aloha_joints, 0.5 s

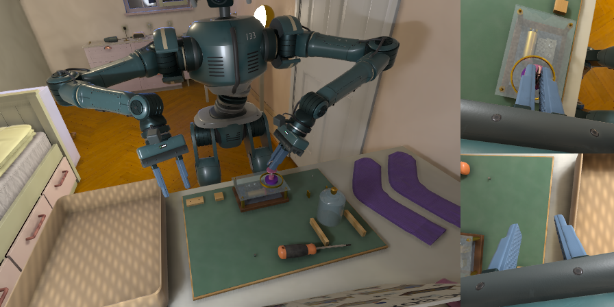R joints 79 66 -85 118 -114 64 40, 487 -249 184, 47 15 -87, 29 -96 -1, 44. L joints 87 43 -107 114 -87 41 -23, 395 39 126, 2 -57 -82, -100 -3 -1, 7. Torso joints 406. Base. Camera 993 -201 590, -82 15 -55, 23 97 -7
[1.519, 0.749, -1.862, 1.994, -1.524, 0.718, -0.396, 0.06, 1.381, 1.158, -1.477, 2.068, -1.987, 1.116, 0.693, 0.40, 0.406, 0.000, 0.000, 0.000]

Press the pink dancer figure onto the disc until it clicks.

[1.524, 0.746, -1.860, 1.998, -1.528, 0.730, -0.384, 0.20, 1.382, 1.157, -1.476, 2.067, -1.985, 1.118, 0.692, 0.40, 0.405, 0.000, 0.000, 0.000]
